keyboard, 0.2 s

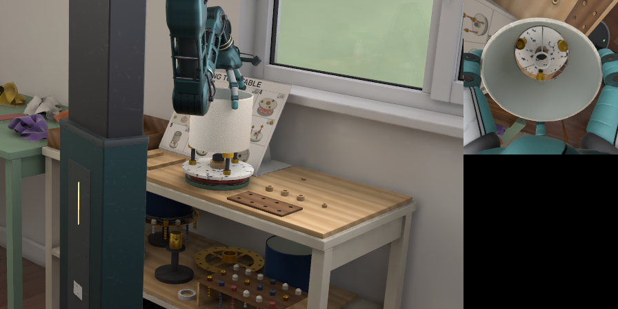R -4 409 2173, -1 100 3, -61 2 -79, 148, tips 0 -94 145, 84 48 145, -84 48 145. Base. Camera 1449, 1 25 97, 100 -6 0

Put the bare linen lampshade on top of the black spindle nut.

> index 1 1 -1 middle -1 0 -1
